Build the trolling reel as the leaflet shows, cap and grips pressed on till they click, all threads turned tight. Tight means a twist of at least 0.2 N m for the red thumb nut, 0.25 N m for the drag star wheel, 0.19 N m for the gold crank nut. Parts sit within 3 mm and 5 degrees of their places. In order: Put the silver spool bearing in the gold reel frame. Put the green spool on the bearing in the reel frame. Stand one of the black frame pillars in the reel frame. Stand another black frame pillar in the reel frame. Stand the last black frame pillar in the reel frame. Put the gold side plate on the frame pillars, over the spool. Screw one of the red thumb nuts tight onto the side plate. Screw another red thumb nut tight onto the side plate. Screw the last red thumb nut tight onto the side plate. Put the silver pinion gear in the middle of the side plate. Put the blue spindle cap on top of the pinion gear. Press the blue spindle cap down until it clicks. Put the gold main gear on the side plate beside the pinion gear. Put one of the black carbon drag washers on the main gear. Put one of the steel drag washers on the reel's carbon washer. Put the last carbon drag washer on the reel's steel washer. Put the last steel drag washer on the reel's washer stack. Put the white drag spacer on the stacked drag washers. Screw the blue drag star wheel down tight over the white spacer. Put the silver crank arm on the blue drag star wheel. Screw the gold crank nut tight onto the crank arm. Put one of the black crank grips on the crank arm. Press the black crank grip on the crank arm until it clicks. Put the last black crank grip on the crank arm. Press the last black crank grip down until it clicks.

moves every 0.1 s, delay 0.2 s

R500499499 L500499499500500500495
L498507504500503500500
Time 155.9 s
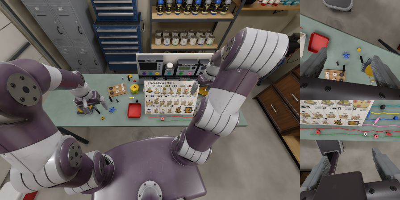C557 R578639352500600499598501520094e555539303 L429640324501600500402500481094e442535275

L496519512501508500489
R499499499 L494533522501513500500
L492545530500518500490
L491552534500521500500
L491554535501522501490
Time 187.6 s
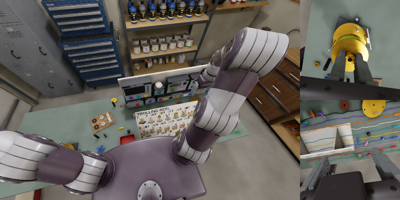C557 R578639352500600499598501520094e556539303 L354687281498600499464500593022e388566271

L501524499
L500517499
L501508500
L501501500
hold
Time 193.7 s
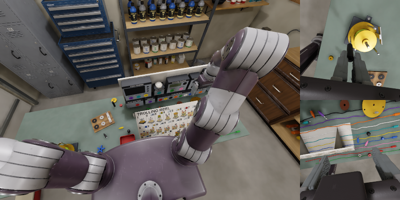C557 R578639352500600499598501520094e556539303 L361673269500600500463500593015e397557263

hold
L501503501
L502507502
L501511502
L501511500
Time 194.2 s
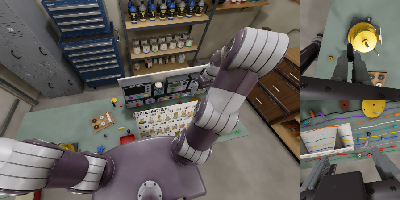C557 R578639352500600499598501520094e555539303 L360674269500600500463500593015e397557263

L501507500
hold
L501499499
hold
L501501499
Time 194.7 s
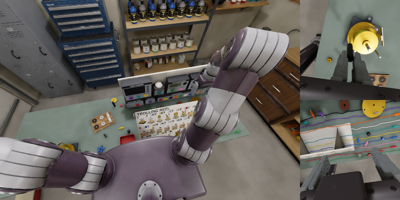C557 R578639352500600499598501520094e556539303 L361678270500600500463500593015e395560263

L500510500
L500520500
L500527500
L500529499
L500530499
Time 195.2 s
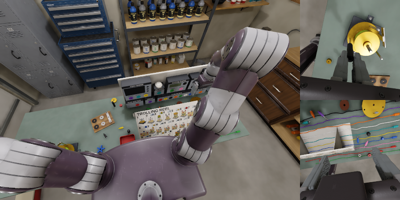C557 R578639352499600499598501520094e555539303 L361683270500600500463500593015e392563264

L500529500
L500523500
L500515500
L501507500
L501503500
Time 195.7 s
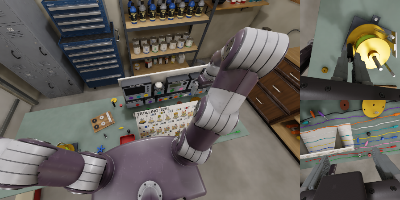C557 R578639352500600499598501520094e556539303 L361698270500600500463500593014e385575266

hold
hold
L501502500
L501501501
L502501501
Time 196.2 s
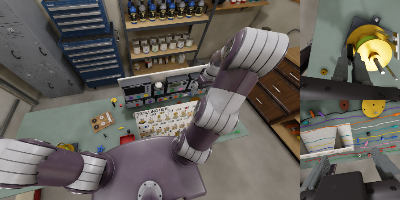C557 R578639352499600499598501520094e555539303 L360699270500600500463500593014e384576266

L503501502
L501501502
L498501502
L500501503
L502501503
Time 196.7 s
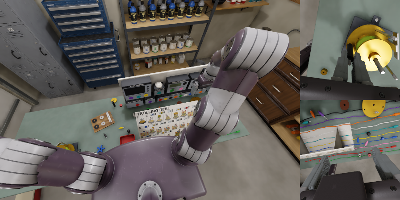C557 R578639352500600499598501520094e555539304 L361699270500600500463500593014e385576266

L500501503
L498501502
L500501501
L502501501
L501501500
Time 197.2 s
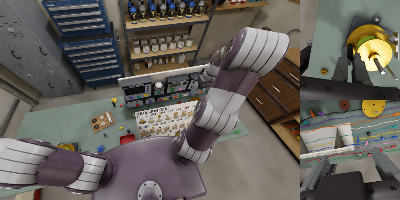C557 R578639352500600499598501520094e555539304 L360699270500600500463500593014e384576266

L499501499
L501501499
L503501499
L501501498
L499501498
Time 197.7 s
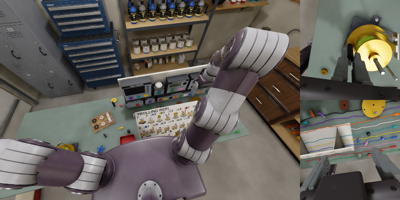C557 R578639352500600499598501520094e555539303 L360699270500600500463500593014e384576265

L501501499
L504501500
L503501500
L500501501
hold
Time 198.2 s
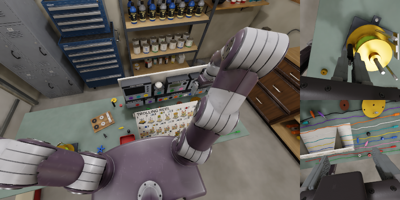C557 R578639352500600499598501520094e555539303 L361699270499600500463500593014e385576265

hold
L499501499
L498501498
L501501498
L504501498
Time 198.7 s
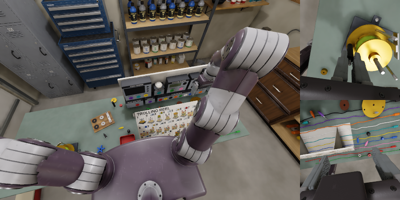C557 R578639352499600499598501520094e555539303 L360699270500600500463500593014e384576265

L502501497
L498501496
L501501498
L504501499
L501501500
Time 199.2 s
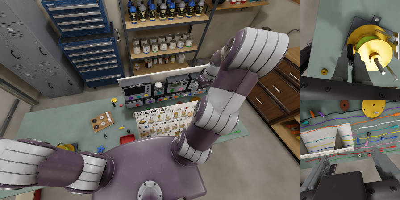C557 R578639352500600499598501520094e555539303 L361699269500600500463500593014e384576264

L497501501
L500501502
L503501503
L500501502
L497501502
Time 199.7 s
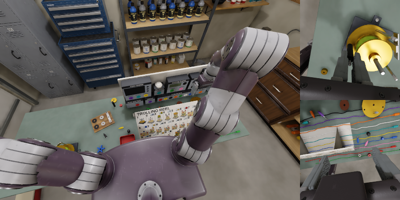C557 R578639352499600499598501520094e555539303 L360699270500600500463500593014e384576266

L500501503
L503501505
L500501503
L497501502
L498501501
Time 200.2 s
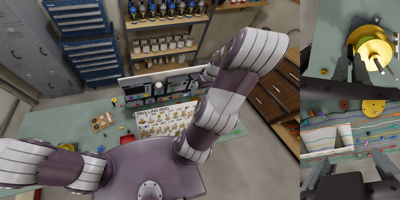C557 R578639352499600499598501520094e555539304 L360699271500600499463500593014e384576267

L500501500
hold
hold
hold
hold
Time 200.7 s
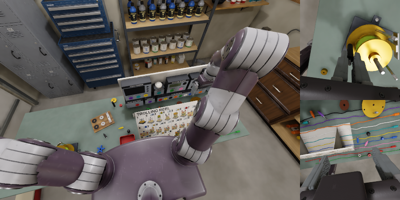C557 R578639352499600499598501520094e555539303 L360699270500600500463500593014e384576265

L501493500
L501484500
L501479500
L501477500
L501477500
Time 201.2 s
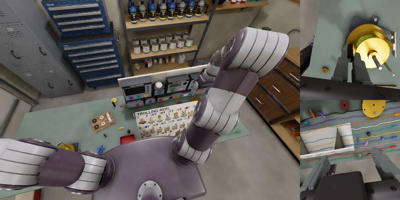C557 R578639352500600499598501520094e556539303 L361695270500600500463500593014e386574265

L501478500
L501478499
L500478499
L500479499
L501479499
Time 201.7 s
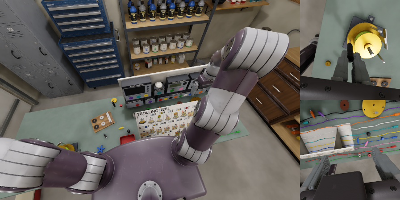C557 R578639352500600499598501520094e555539303 L361684270500600500463500593014e391565264

L501479499
L500481498
L500489498
L500496499
hold
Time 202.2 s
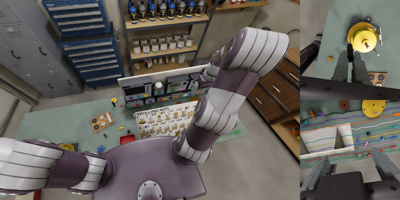C557 R578639352500600499598501520094e555539303 L360673270500600500463500593014e397557263

hold
L501504501
L502508501
L501511501
L501511500
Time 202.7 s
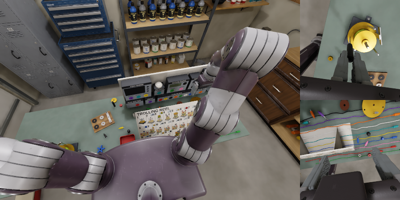C557 R578639352500600499598501520094e555539303 L360674270500600500463500593014e397557263

L501507499
hold
hold
hold
L501510500
L500521500
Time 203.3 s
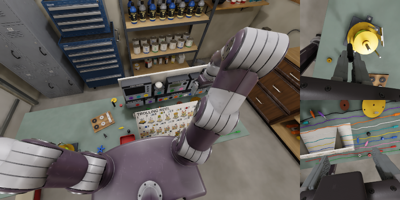C557 R578639352500600499598501520094e556539303 L361678270500600500463500593014e395560263

L499527500
L500529499
L500530500
L500529500
L500523500
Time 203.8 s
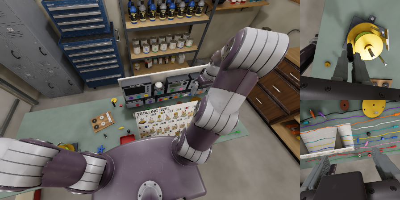C557 R578639352500600499598501520094e556539303 L361689270501600500463500593014e389568265

L500516500
L500508501
hold
hold
hold
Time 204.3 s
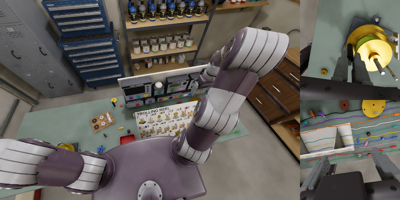C557 R578639352499600499598501520094e555539303 L360700270500600500463500593014e384577266

L500502501
hold
L502501501
L502501502
L500501502
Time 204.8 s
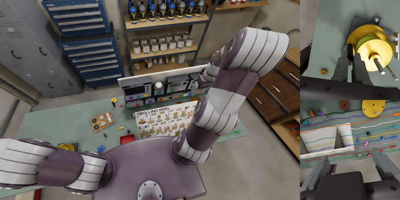C557 R578639352499600499598501520094e555539304 L360699270500600500463500593014e384576266

L498501502
L500501503
L501501504
L500501503
L498501502
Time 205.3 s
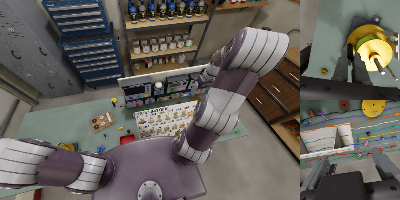C557 R578639352499600499598501520094e555539304 L360699270500600500463500593014e384577266

L500501501
L502501501
L500501500
L498501499
L500501499
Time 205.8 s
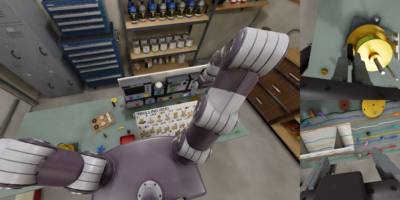C557 R578639352500600499598501520094e555539303 L361699270500600500463500593014e385576266

L503501500
L501501499
L499501498
L500501499
L503501500
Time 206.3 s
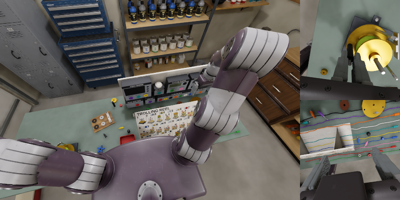C557 R578639352500600499598501520094e555539303 L361700270500600500463500593014e385576265

L502501501
L500501501
hold
hold
L498501499
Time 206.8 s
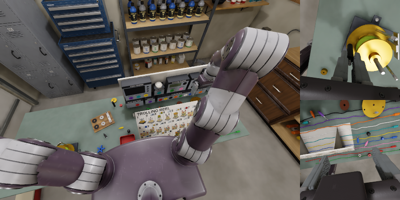C557 R578639352500600499598501520094e555539303 L361700270500600500463500593014e385576266

L497501498
L501501499
L504501499
L501501497
L498501496
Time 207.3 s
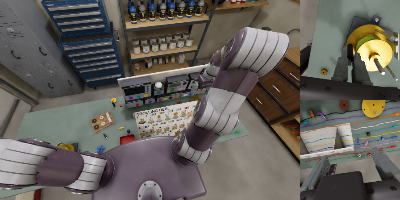C557 R578639352499600499598501520094e555539303 L360699270500600500463500593014e384576265

L501501498
L504501500
L501501500
L497501501
L499501502
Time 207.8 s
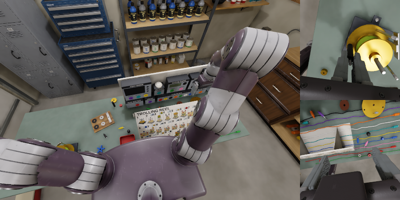C557 R578639352500600499598501520094e555539303 L361699270499600500463500593014e385576265

L503501503
L500501503
L497501502
L499501504
L502501505
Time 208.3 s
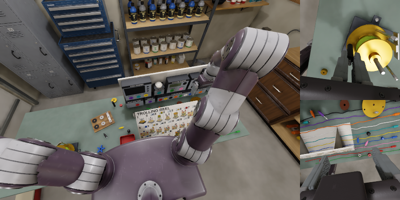C557 R578639352500600499598501520094e555539304 L361700271500600500463500593014e385576266

L499501504
L496501502
L498501501
L500501501
hold
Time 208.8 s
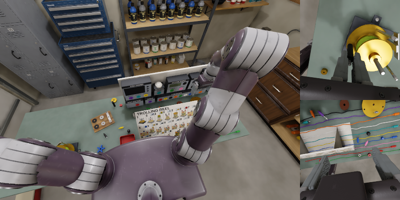C557 R578639352499600499598501520094e555539304 L360700270501600500463501593014e384577266

L500501501
hold
hold
L500493501
L500484501
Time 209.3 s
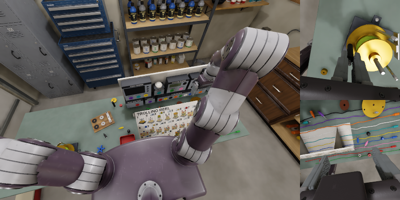C557 R578639352500600499598501520094e555539304 L360700270500600500463500593014e384576266

L500478500
L501477500
L501477500
L501477500
L501477499
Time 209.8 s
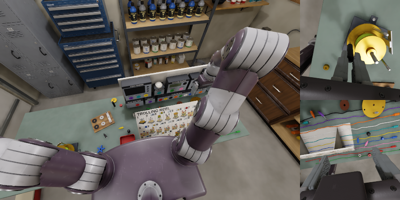C557 R578639352500600499598501520094e555539303 L361691270500600500463500593014e388570265

L501478499
L501478499
L501478499
L500479499
L500482498
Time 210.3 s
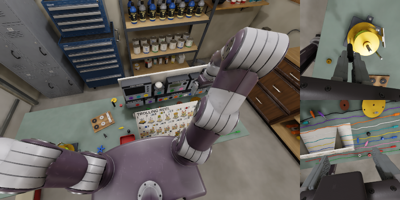C557 R578639352500600499598501520094e556539303 L361679270500600500463500593014e394561263

L500489498
L500496499
hold
hold
L501503501
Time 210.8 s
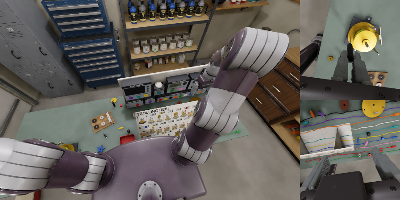C557 R578639352500600499598501520094e555539303 L360673270500600500463500593014e397557262

L501507501
L501510501
L501511500
L501507499
hold
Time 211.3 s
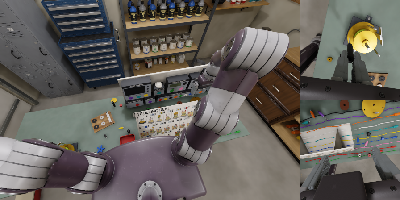C557 R578639352500600499598501520094e555539303 L361677270500600500463500593014e396559263

hold
hold
L501510500
L500522500
L499528500
L500529499
